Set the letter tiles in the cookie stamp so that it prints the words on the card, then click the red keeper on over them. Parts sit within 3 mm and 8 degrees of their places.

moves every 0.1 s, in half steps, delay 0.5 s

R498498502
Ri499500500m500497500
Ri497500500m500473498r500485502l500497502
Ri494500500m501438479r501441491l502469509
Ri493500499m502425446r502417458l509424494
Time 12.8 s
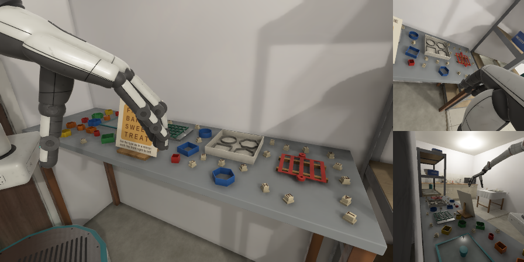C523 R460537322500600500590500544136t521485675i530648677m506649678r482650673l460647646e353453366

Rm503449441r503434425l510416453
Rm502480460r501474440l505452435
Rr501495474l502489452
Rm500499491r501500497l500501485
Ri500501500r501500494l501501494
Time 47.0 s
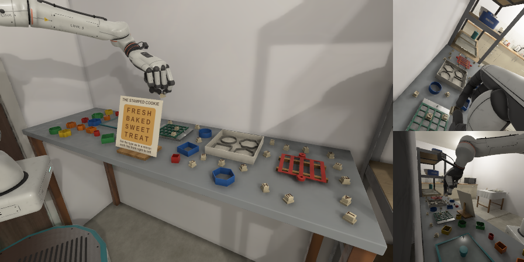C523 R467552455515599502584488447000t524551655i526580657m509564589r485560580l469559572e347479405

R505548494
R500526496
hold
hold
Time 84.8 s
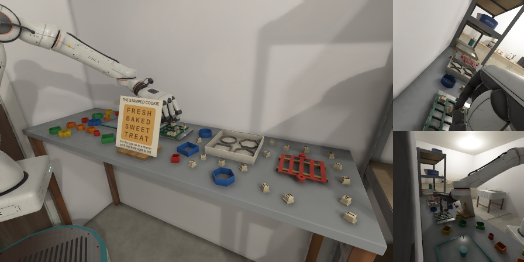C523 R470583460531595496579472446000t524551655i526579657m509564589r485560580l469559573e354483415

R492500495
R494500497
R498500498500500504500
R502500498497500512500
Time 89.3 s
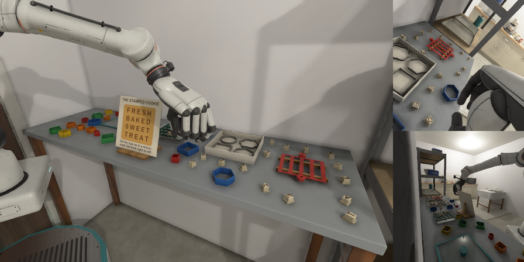C523 R493566381500600500588500453007t524546655i525588657m509561605r486557593l470556585e360481389

B501494503
B503487507
B504480511
B505474514
B506467518
B508462521
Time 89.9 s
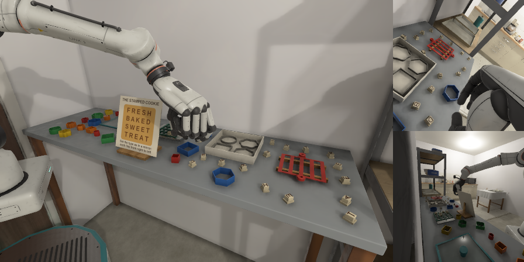C523 R493566381500600500588500453007t524546655i525588657m509561605r486557593l470556585e360481389

B509456524
B510451527
B511446529
B513442531
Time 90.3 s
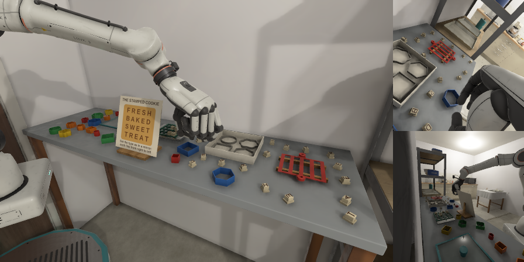C523 R500566380500600500590499457007t524546655i525588657m509561605r486557593l470556585e367481382

B513439533
B514435536
B514433537
B516430539
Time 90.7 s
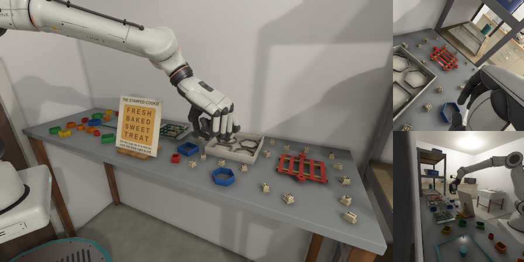C523 R511566379500600500593499463007t524546655i525588657m509561605r486557593l470556585e376481373

B516430538
B515429539
B515429539
B515431538
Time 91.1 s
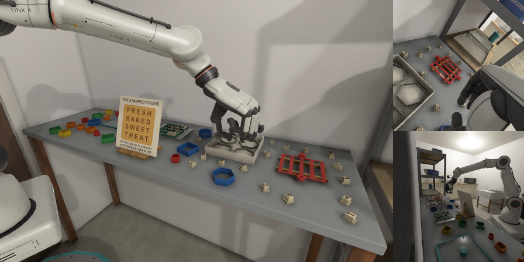C523 R530565378501600500597499475007t524546655i525588657m509561605r486557593l470556585e399481355

B515432537
B514434536
B514436535
B513440533
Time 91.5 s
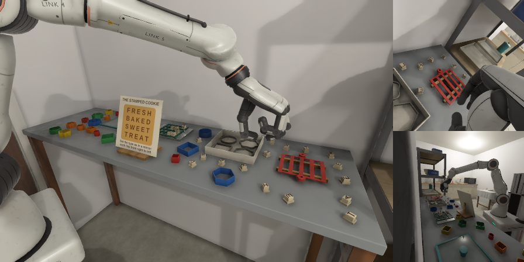C523 R550566379500600500599500486007t524546655i525588657m509561605r486557593l470556585e422481341

B512443532
B511447529
B510453525
B509459522
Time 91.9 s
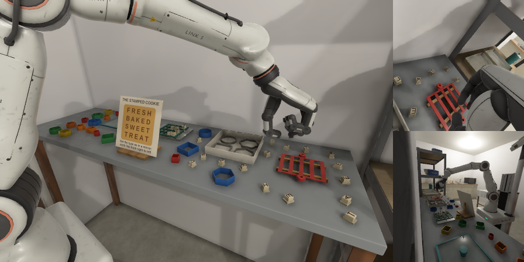C523 R567566383500600500600500497007t524546655i525588657m509561605r486557593l470556585e444481331

B507464520
B506469517
B505476513
B503483510
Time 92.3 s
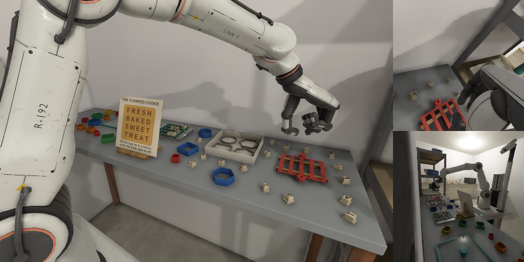C523 R581566387500600500600500506007t524546655i525588657m509561605r486557593l470556585e463481325

B502490506
hold
hold
hold
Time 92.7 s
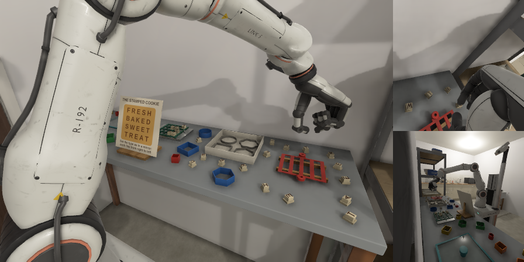C523 R589566390500600500599500511007t524546655i525588657m509561605r486557593l470556585e475481322

hold
R502498501
R509498518500502500500
R519502537500506500500
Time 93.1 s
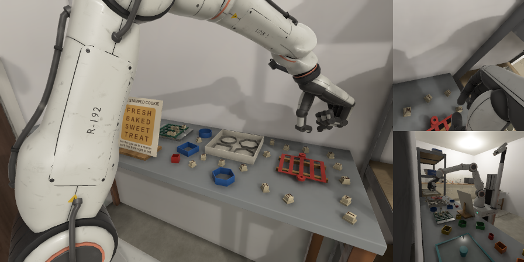C523 R590566391500600500599500512007t524546655i525588657m509561605r486557593l470556585e477481321

R529516556500512500500
R532532564500516500500
R524550552500516500500
R515556531501512498500
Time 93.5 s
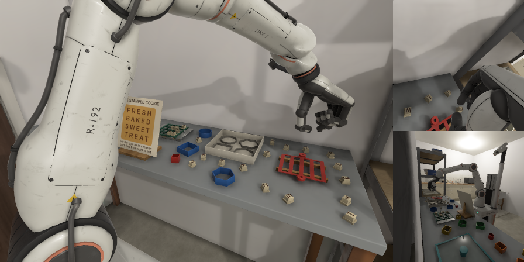C523 R591566393500600500599500512007t524546655i525588657m509561605r486557593l470556585e478482323

R507548514501508498500
R500534506
R497516500
hold
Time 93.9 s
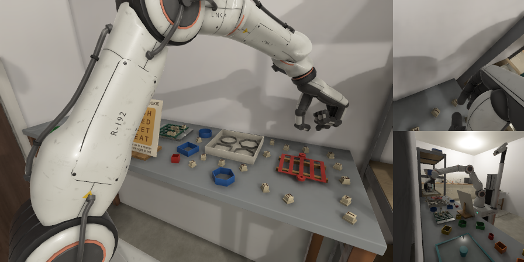C523 R598572405499600499600501501007t524546655i525588657m509561605r486557593l470556585e487490333

hold
hold
R500514500
R500528503
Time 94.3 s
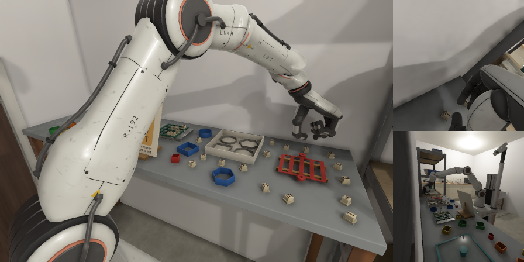C523 R599581407499600500600501498007t524546655i525588657m509561605r486557593l470556585e490493336

R500534503
R499528502t500502500i500497500
R497522497t500502499i500497499m500501499l500500499
R498516499t500502500m500501500l500499500
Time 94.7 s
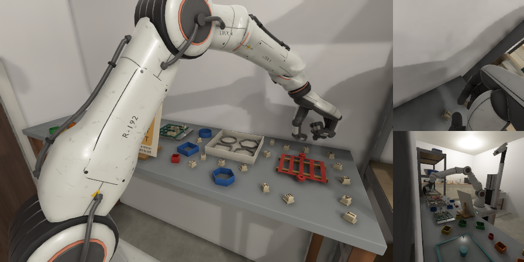C523 R599581407500600500600500498007t524546655i525588657m509561605r486557593l470556585e490493336

R498508499t500504500i501494500
R498504499i501495500m500500501
Rt500503500i501495500
Rt500503500i500495500l501501500
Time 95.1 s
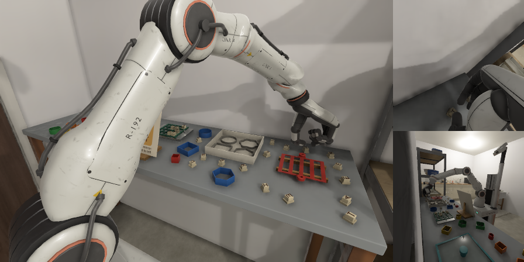C523 R599589408499600500600501498005t524547655i525587657m509561605r486557593l470556585e491495338

Rt500503500i500495500
Rt500500499i500498499
R498496499t501503497i501496497m500500498r500501498l500500498
R498476499t501506496i501494496m500500495r500500496l500500496
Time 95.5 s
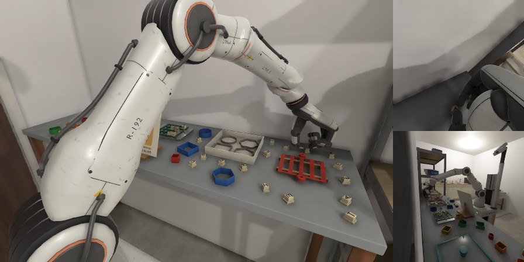C523 R599590408500600500600500498000t524551655i526581657m509562605r486557593l470555585e492495338

R492454501t501508496i501494496r500500496l501500496
R464440512500504500500t501509496i501493496m500500495r500500496l501501496
R433442524497506503500m500500496r500500496l501501496
R409456533496508505500m500500496r500501496
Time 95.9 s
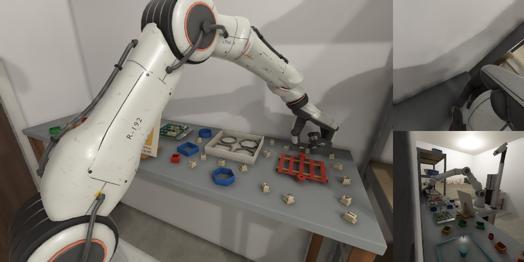C523 R599590408500600500600500498000t524550655i526580657m509562604r486557593l470556584e492495338

R395470537496508505500m500500496r500501496l500501497
R387480538496508505500m500500496r500501496l500501497
R384484541495508506500m500500496r499501496l500501497
R384488541496508507500m500501496l500501497
